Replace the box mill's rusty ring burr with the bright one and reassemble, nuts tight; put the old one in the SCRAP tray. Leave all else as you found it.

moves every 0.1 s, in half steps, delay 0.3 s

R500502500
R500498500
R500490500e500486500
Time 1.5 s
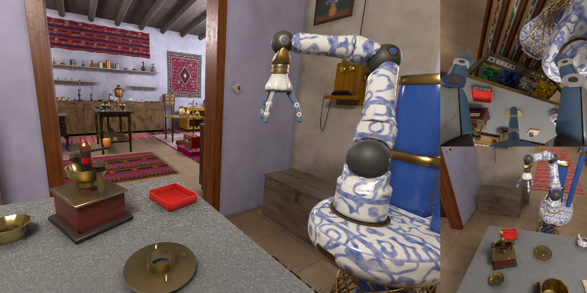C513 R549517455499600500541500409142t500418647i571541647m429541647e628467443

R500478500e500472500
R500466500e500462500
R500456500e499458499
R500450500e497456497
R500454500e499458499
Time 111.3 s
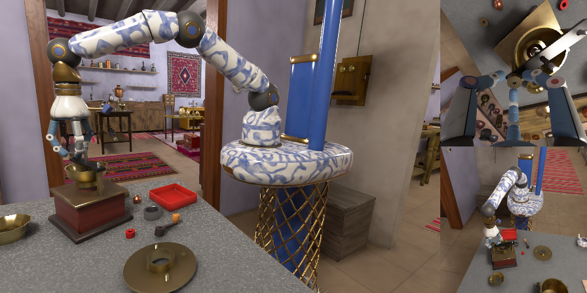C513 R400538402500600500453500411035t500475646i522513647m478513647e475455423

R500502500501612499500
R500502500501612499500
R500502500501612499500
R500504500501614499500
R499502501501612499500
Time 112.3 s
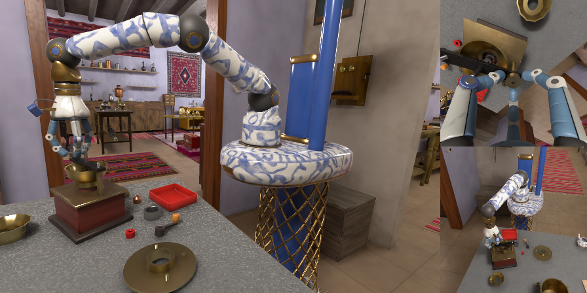C513 R400538402500600500450501587035t500475646i522513647m478513647e478461412

R500502500501612499500
R500502500501612499500
R500502500501612499500
R500502500501614499500t500503500i497498500m504498499e505518483
R500502500503612500500t500504500i496497500m505497499
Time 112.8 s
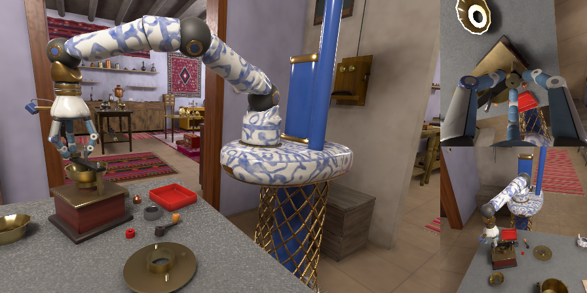C513 R400538402500600500551500586035t500475646i522513647m478513647e480464408

R500502500503600500500t500505500m505497500
R501502501501556499500t500504500i496497500m504498500
Rt500504500i496498500m499500500
R500502500500502500500t500499500i496498500m499500500
Rt500499500i495498500
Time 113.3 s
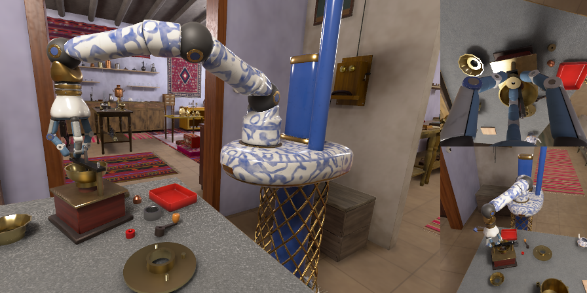C513 R400538402500600500599500515026t500479647i518510647m482510647e480467405

Rt500505498i495497498m506497498
Rt500511496i490494494m512493494
R500502500500496500500t500509497m511494495
R500502500500494500500t500510496i489494493m512493494
R500502500500492500500t500511495i487493493m514492493
R500502500500476500500m515492493
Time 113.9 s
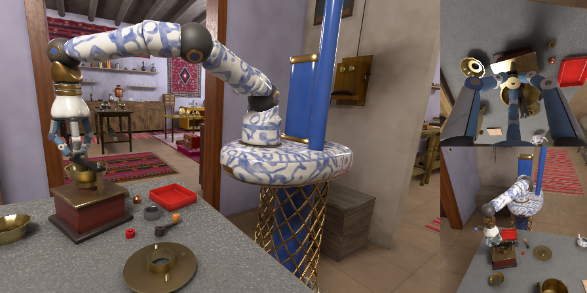C513 R400538402500600500599500515021t500481646i515508646m483510646e480467405

R500502500499436501500i487492493
R500500500497402500500
R499500499497390500500t500512495i485491492m516491492
R499502499499390501500t500514493i483491490m518490490e496492510
R499502499499390501500t500515492i481490488m520489488
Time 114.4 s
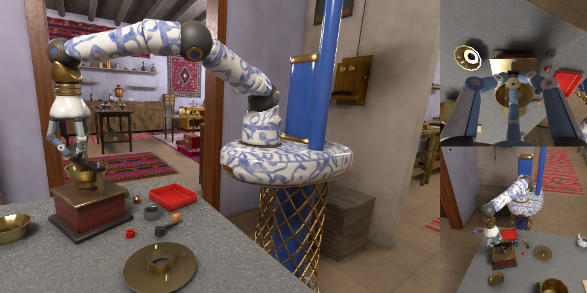C513 R400538402500600500583500556021t500481646i515508646m483510646e480465407

R499500499499388501500t500515493
R499500499499388501500m520488488
R499500499499388501500i481490489
R499500499497388500500
R499500499496388502500e496488513
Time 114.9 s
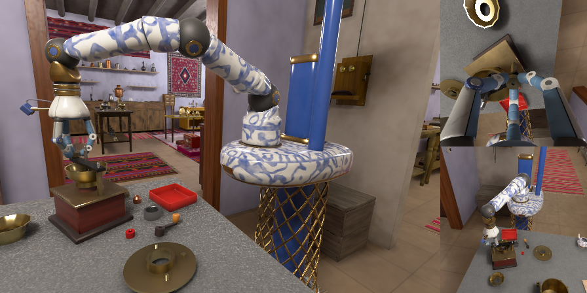C513 R399538401500600500493500600020t500482646i514508646m483510646e479463410

R499500499496388502500
R500500497499388501500
R501500499499390501500
R501500499497390500500t500516492i483491490m521490488
R500500500497388500500
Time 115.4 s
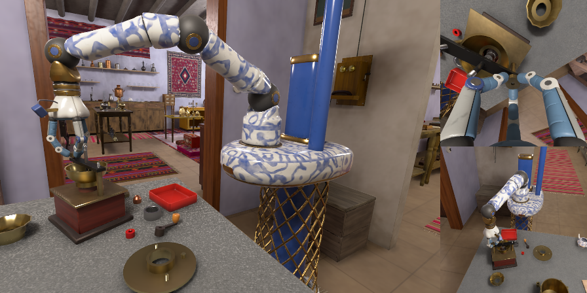C513 R399538401500600500410500543020t500482646i513508646m483509646e477460414

R500500500496386502500
R500500500496388502500
R500500500499388501500e496492513
R500500500499388501500i481492489
R501500499497388500500
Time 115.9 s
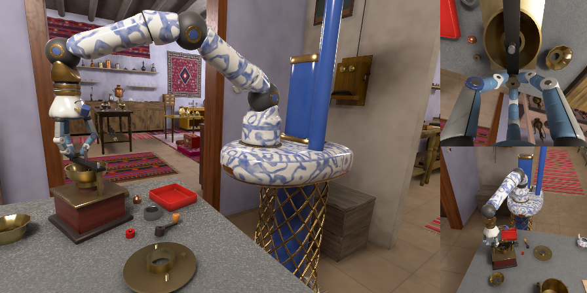C513 R400538401500600500418500443020t500482646i514507646m484510646e476456420

R500500500497390500500
R500500500499390501500
R500500500497388503500
R500500500497388500500
R500500500497388500500i480493489
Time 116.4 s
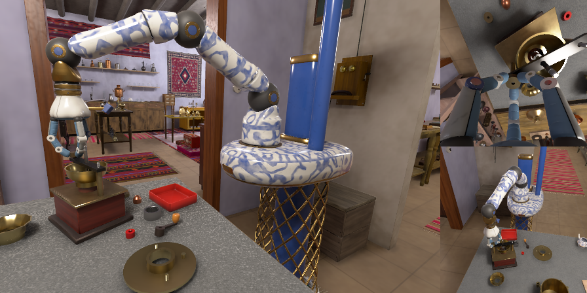C513 R400538401500600500509500400020t500482646i515507646m484510646e474454425

R500500500497388500500e494498516
R500500500497388500500
R499500499499388501500
R500500500497388503500
R500500500497402500500t500510495i486495493m513492493
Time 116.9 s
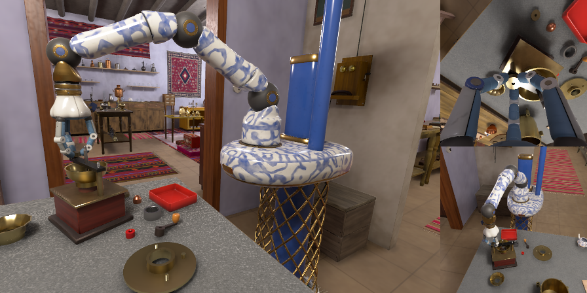C513 R400538402500600500591500458020t500482646i514508646m484510646e472454430

R500500500499442499500t500502499i497499499m503498499
R500500500500478500500t500499500i501500500m499500500
Rt500498500i501500500m499500500
Rt500498500i501500500m499501500
Rt500498499i502501499m499501499
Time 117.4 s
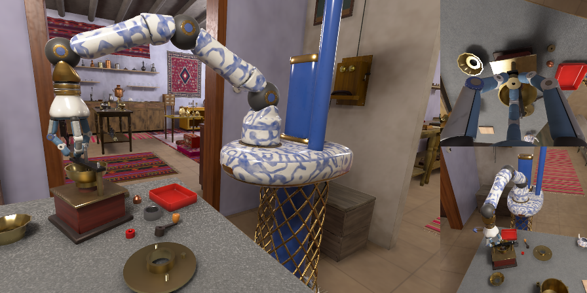C513 R399538402500600500597500526023t500481646i516509647m482511647e470454434

Rt500495500i506503499m496502499
Ri506503500m496502500
hold
R500502500500518500500
R501502499500562500500
R501502499501598499500t500499500m500499500
